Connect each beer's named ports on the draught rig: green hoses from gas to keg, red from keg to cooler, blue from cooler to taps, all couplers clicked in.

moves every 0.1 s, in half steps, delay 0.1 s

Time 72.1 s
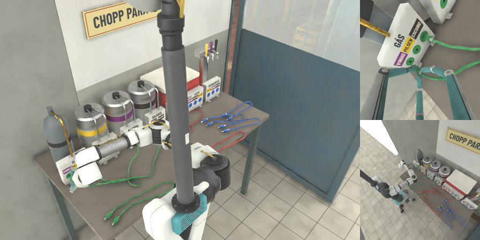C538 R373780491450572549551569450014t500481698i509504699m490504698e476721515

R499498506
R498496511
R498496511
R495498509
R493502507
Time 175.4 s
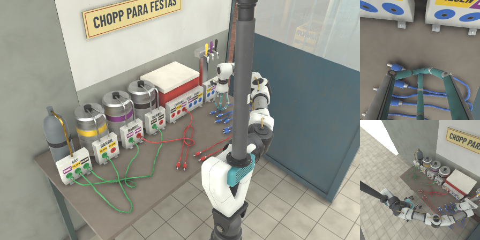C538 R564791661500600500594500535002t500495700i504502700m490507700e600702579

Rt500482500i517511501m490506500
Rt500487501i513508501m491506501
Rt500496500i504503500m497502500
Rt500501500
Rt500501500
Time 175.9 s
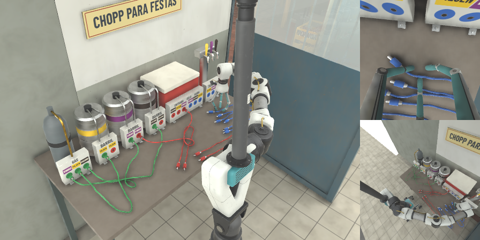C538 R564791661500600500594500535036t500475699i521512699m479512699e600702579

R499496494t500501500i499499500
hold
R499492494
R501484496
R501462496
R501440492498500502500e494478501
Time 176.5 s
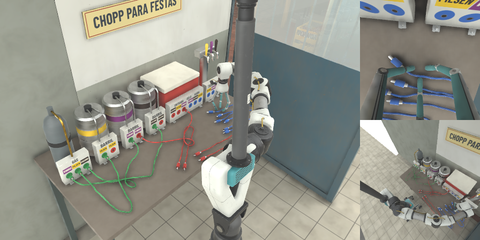C538 R564789661500600500594500535034t500477699i520512699m479512699e600702579

R497418484495498507500
R495406468490496514500
R486400442484492523500
R478404410479488530500
R469426381479486530500
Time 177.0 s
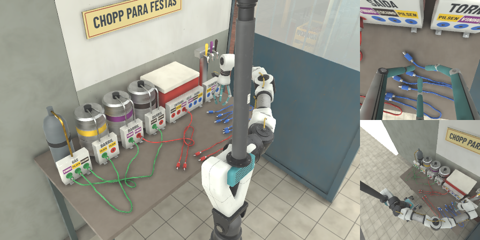C538 R562773656492599494592510538034t500477699i520511699m479512699e604696578

R461452359482488525500
R455478347487488518500
R452492340491490516500
R450500338493488515500
R450504338493490515500
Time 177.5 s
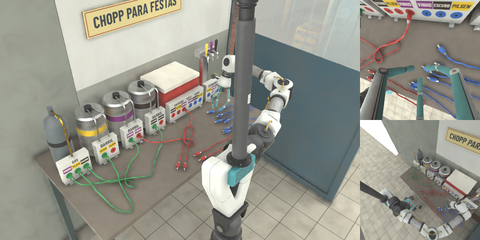C538 R552765627477596484586528543034t500477699i520511699m479512699e624697570

R450504340490490514500
R450506340490490514500
R450504340492490514500
R452506340493490515500
R453508344493490515500
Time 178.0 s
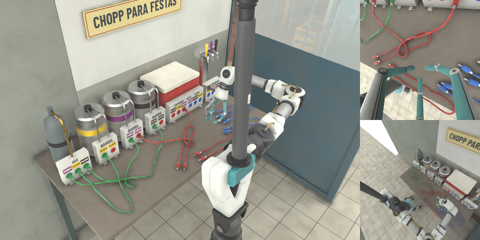C538 R541766595469593478579538548034t500477699i520511699m479512699e637703562

R456514353493490515500
R462524373494492513500
R467538392494492511500
R475552413494494511500e514516485
R480562428495494509500e510516488
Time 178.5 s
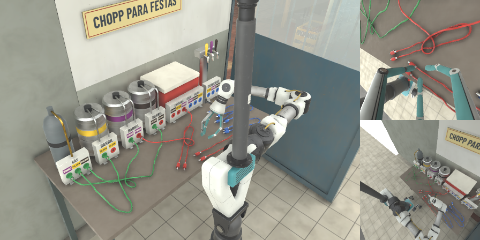C538 R533771568463589472572546551034t500477699i520511699m479512699e643706557

R485560446495496509500
R487550460
R494532475
hold
R499504492500500502500
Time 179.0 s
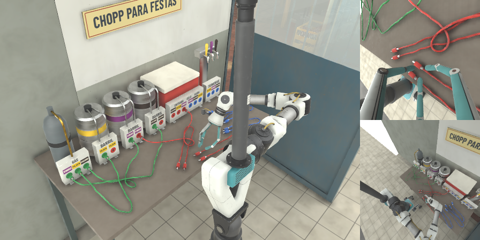C538 R529781559459586469569551551034t500477699i520511699m479512699e644708556

R499500496
hold
hold
R486512490
R477526484
R472540480
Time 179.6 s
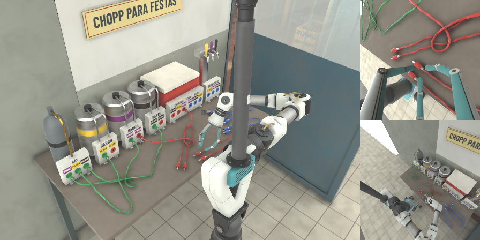C538 R529782558459586469569551551034t500477699i520511699m479512699e644708556

R479544485
R490540492
R497532494
R499520496
hold
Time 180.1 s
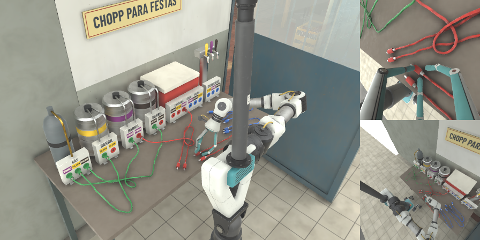C538 R525790556459586469569551551033t500477699i520511699m480511699e640708559

Rt500502500i499502501m501502501
R499508496t500500501i497501501m503501501
Rt500500501
Rt500500499i497501501m503501501
Rt500501499i496500501m503501501
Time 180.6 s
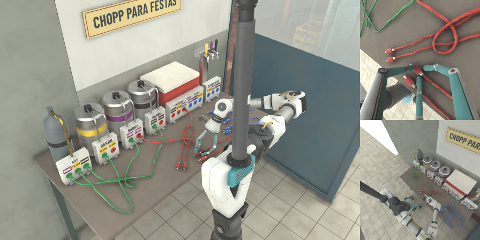C538 R525790556458586469568552552029t500475700i518508699m483507698e640708559

Rm503501501
Rt500499500i496501501m503501501
Ri496500501m504501501
Ri496500501m504501501
Ri495500501m499503501
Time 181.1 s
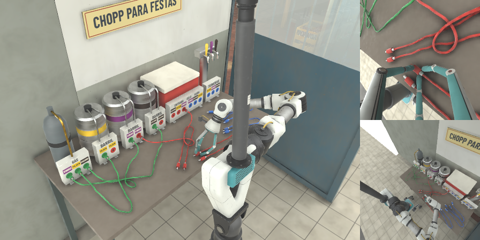C538 R525791556458586469568552551023t500475699i513505699m486505699e640708559

Rt500503500i496501499m503501500
Rt500508498i492499497m508498497
Ri493499497
Rt500507499i495498498m507498498
Rt500506499i496496498m506497498
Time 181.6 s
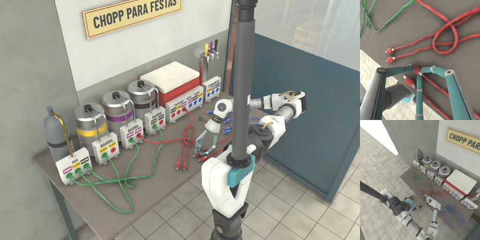C538 R525791556458586469568552551019t500475699i509505699m488505698e640708559

hold
hold
hold
R489478496502504498500m505496498
R473452495502508498500
R431438490500520498500
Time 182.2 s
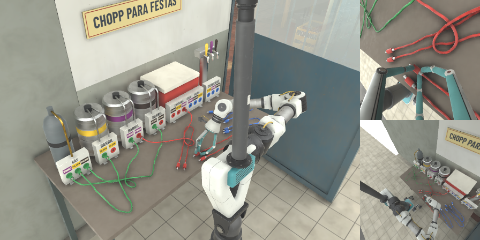C538 R525791556458585469569552551018t500476699i510504698m488505698e640708559

R392438486500532500500i493497498m507497498
R359446482500542500500t500505499i490495497m510495497
R342448480500548500500t500506498i489495496m511494496e380454571
R344448488500556502500t500506499i489495496m512494496
R359448506500562502500m512495496
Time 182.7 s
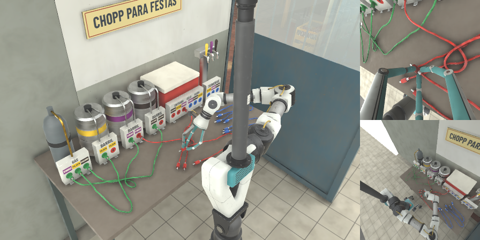C538 R504779555454586479578551535013t500481698i509502698m489502698e625703570

R406458543501566504500i488496496
R461468578501568504500
R517482613501568506500
R556490634501568508500e572516471
R575496643501566508500t500503499i488497495m513496495e583522465
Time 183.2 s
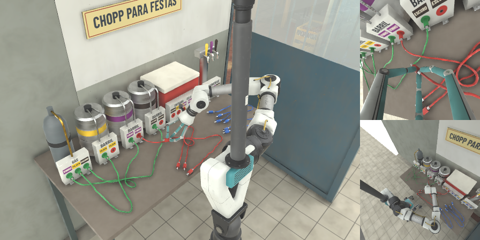C538 R486772566448585501585552498012t500482698i509501698m489502698e611696575

R582498644501564506500e577520466
R581500642503562506500i488498495m513497495e564520469
R575500639503560506500e550520473
R566502625505554505500i487498496e537514481
R554504611505546505500t500502500
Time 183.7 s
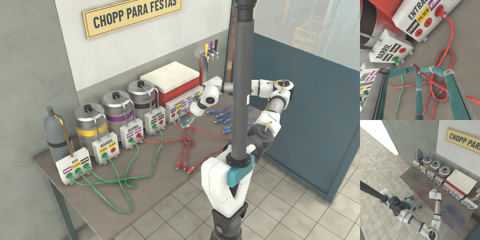C538 R502771597449582525573557462011t500483698i509502698m490503698e626699569

R532514592507534507500
R514522579510526508500i486499495m514497495
R495532566512518512500
R486536557513514514500m513498495
R482536548512510512500m513498496
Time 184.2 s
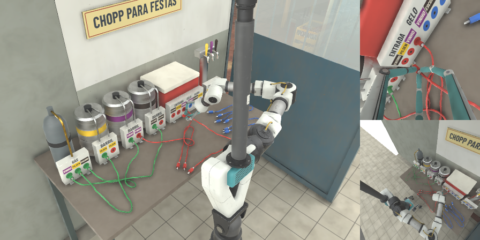C538 R509775618453578541559562448011t500483698i508502698m490503698e628701568

R484528539510508510500i486499495
R490518522507504507500
R495508509t500500499m514497495
Rm515498495
Ri486499495
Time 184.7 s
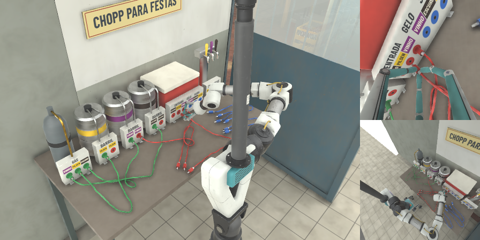C538 R506780627450572548552569450011t500484698i508503698m489503698e625702570

hold
Rt500500501m514498495
Rt500503500i489495496m512495496
hold
hold
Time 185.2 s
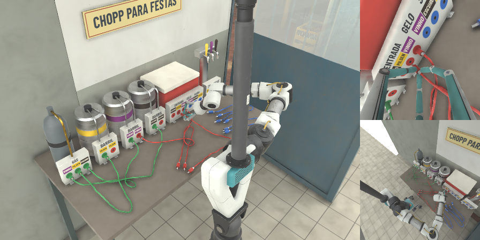C538 R506780627450572548551569450011t500484698i508503698m490504698e625702570

Ri488497496m512497496
hold
R500498498
R498498500i487498496
Ri487498495
hold
R499498496t500502499
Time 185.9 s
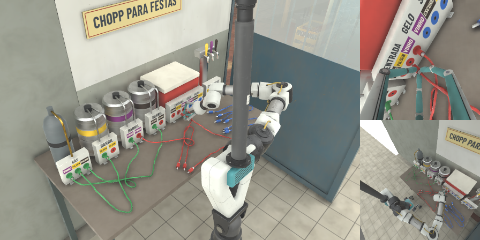C538 R506780627450572548552569450011t500484698i509502699m490503699e625702570

hold
hold
R500494502
R499490506i487498496
R495492509
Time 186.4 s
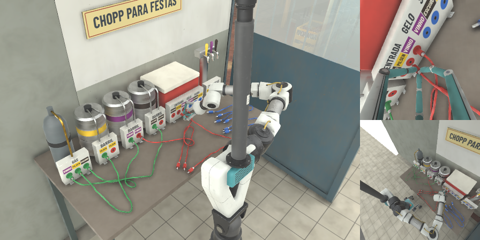C538 R506780627450572548552569450011t500484697i508502698m490503699e625702570

R491496508
R489500504
R489502504i487498495
R490500504
R490500504m513498495
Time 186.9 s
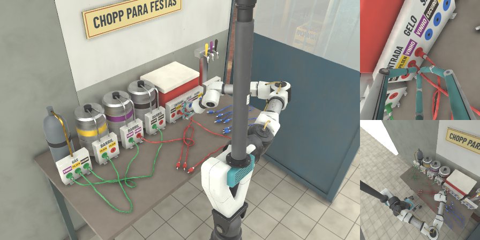C538 R504780629450572548552569450011t500484697i508502699m490503699e623702571

R492502503503504506500
R494504501504506513500
R494506499505508517500m512496496
R494506499505508519500t500500501
R494504499504506513500
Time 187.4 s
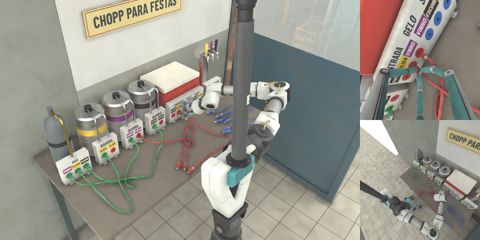C538 R503780630448569551547573450011t500485697i508504698m490505698e623702571

R494500499504504510500t500499500
Rt500503499i487493496m513492496
hold
hold
Rt500503499i486493495m514492495
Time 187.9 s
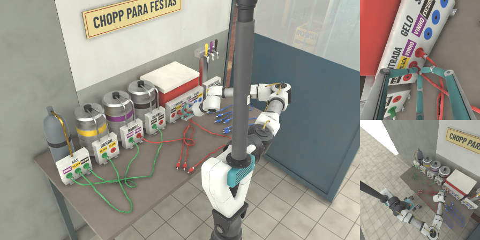C538 R503781630445564554540576450010t500486697i509504699m490506699e624703570

R492498503502500502500t500507498i481490492m518490493
R489496506507500505500i480489492m519489492
R485496509510500508500t500507498m520489492
R484494511512500512500m520488492
R484492511512500512500e496498503
R482490513510500512500t500506498i479488491e492500503
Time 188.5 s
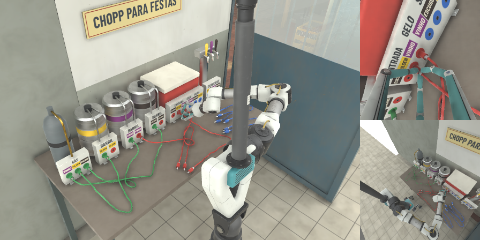C538 R502781631444561556538579452009t500489696i509505699m490506699e624704570

R479490518510500508500
R475488521
R475488521
R479492518
hold
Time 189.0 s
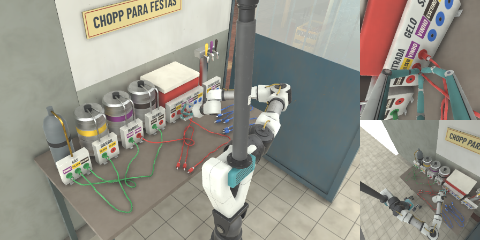C538 R501780632441556558534583455008t500492695i509506699m491508699e623704571

hold
hold
R493496505
R501502496i480486492
R508504488500500500500t500498501i487491495m512489495
R512504486495500497500t500491503i501500499m499498499
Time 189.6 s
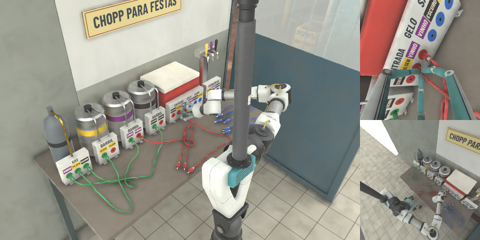C538 R501780632441556559534583456007t500492695i509506699m491508699e624704570

R510498488490500490500t500487503i510507500m490505500
R508490488485500484500t500488503i512510501m489508501
R508464488i512509501
R511440484492496491500t500499501i509507501
R516428477495490495500
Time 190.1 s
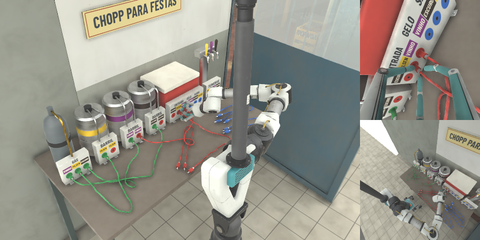C538 R503780630445563555540578451033t500476700i519511699m480512700e624703570

R517428467495478493500t500501500i499499500m501500500
R513442457492464487500i497498500
R511454445491450483500i497498500
R513466423491438483500i498499500
R515476396493428483500i499499500
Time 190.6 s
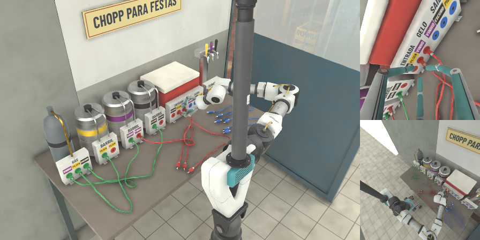C538 R506768623442570542553572455035t500477700i521513699m480512700e632703565

R518486371496424487500
R519492353498424488500
R522498344500424490500
R521500340500426490500
R521502338500426490500
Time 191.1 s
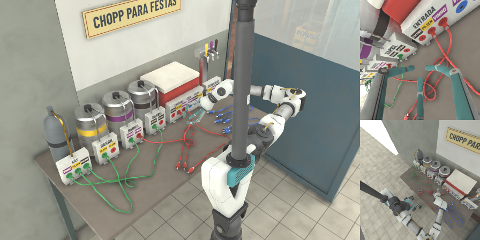C538 R509766596437577509576564486034t500477700i520512699m480512700e639706560

R519502338502426489500
R517502341503426491500
R518504343505426491500
R517506351505430491500
R515508361505436491500
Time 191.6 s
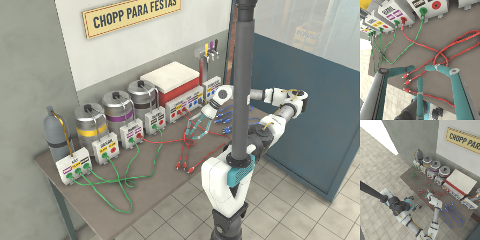C538 R513767562445581480577558527034t500477700i520512699m480512700e640706559

R512520380505444493500e473490523
R511534397503452495500e472490523
R508552415503460495500e472490523
R506562430503468495500
R505562446504474497500
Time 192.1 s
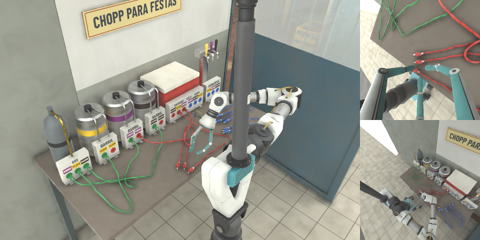C538 R517772537460584464562554557034t500477700i520512699m480512700e634704564

R503552459504480497500
R503534473
hold
R501504494500498500500
hold
